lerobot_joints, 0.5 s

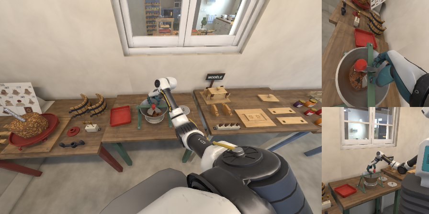R joints 36 15 79 38 -87 -37, 585 -272 192, 0 0 -100, 78 63 0, 36, tips 15 21 124, 24 72 125, 7 71 125, -10 40 66, -22 39 59. Torso joints 456. Base. Head -29 47. Camera 61 -41 760, 60 -33 -73, -48 -87 0
{"j1.pos": 35.6, "j2.pos": 15.4, "j3.pos": 79.4, "j4.pos": 37.8, "j5.pos": -86.7, "j6.pos": -37.4, "grip.pos": 37, "thumb_x.pos": 14.8, "thumb_y.pos": 20.6, "thumb_z.pos": 124.0, "index_x.pos": 23.9, "index_y.pos": 71.6, "index_z.pos": 125.3, "middle_x.pos": 6.5, "middle_y.pos": 71.3, "middle_z.pos": 125.3, "ring_x.pos": -9.8, "ring_y.pos": 40.0, "ring_z.pos": 65.8, "little_x.pos": -21.6, "little_y.pos": 39.0, "little_z.pos": 59.3, "t1.pos": 455.6, "forward.pos": 0.0, "left.pos": 0.0, "turn_left.pos": 0.0, "pan.pos": -29.0, "tilt.pos": 46.6}

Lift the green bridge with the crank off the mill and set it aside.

{"j1.pos": 35.3, "j2.pos": 15.3, "j3.pos": 78.6, "j4.pos": 37.8, "j5.pos": -85.5, "j6.pos": -38.1, "grip.pos": 22, "thumb_x.pos": 14.9, "thumb_y.pos": 25.7, "thumb_z.pos": 124.0, "index_x.pos": 23.9, "index_y.pos": 62.0, "index_z.pos": 125.4, "middle_x.pos": 6.5, "middle_y.pos": 63.2, "middle_z.pos": 125.3, "ring_x.pos": -9.9, "ring_y.pos": 40.0, "ring_z.pos": 65.9, "little_x.pos": -21.4, "little_y.pos": 39.1, "little_z.pos": 59.2, "t1.pos": 455.6, "forward.pos": 0.0, "left.pos": 0.0, "turn_left.pos": 0.0, "pan.pos": -28.9, "tilt.pos": 46.6}
